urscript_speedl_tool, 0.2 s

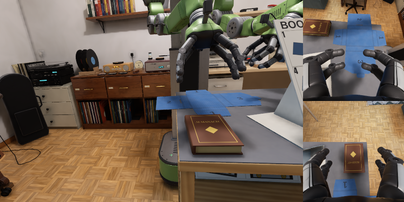R 133 70 381, -5 77 -64, -100 1 9, 120, tips 18 -68 146, 18 68 147, -18 68 147, -18 -68 147. L 345 86 569, -67 74 5, 6 -1 100, 40, tips 18 28 131, 18 -28 131, -18 -28 131, -18 28 131. Base. Camera 229, -2 33 94, 100 7 0

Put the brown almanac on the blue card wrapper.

speedl(in_tool([-0.035, -0.002, 0.042, 0.00, 0.00, 0.00]), a=5) # right
rq_move(13) # right
set_thumb([0.000, 0.000, 0.000]) # right
set_index([0.000, 0.000, 0.000]) # right
set_middle([0.000, 0.000, 0.000]) # right
set_ring([0.000, 0.000, 0.000]) # right
speedl(in_tool([-0.037, -0.003, 0.039, 0.00, 0.00, 0.00]), a=5) # left
rq_move(174) # left
set_thumb([0.000, 0.000, 0.000]) # left
set_index([0.000, 0.000, 0.000]) # left
set_middle([0.000, 0.000, 0.000]) # left
set_ring([0.000, 0.000, 0.000]) # left
set_base([0.000, 0.000, 0.00])
